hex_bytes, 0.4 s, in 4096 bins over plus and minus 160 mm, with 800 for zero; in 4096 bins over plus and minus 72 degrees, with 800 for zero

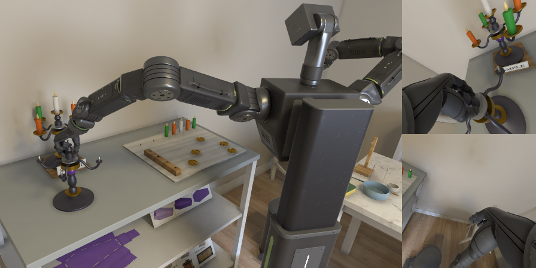R 557 359 1463, 0 100 0, -24 0 97, 81, tips 13 -10 103, 18 89 104, 3 90 105, -11 90 102, -24 88 86. L -401 535 923, 2 100 -1, 99 -2 -17, 18, tips 14 -24 104, 20 -54 105, 5 -55 105, -8 -33 51, -18 -33 46. Base. Camera 1543, 4 42 91, 100 -9 0

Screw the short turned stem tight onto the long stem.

7FA8028028008008000008008008008008008008008008008008008008008008008017FF8027FD7FFC7CF607F08038018008008008008008007FB7FC7E37FF7F37F3800800800
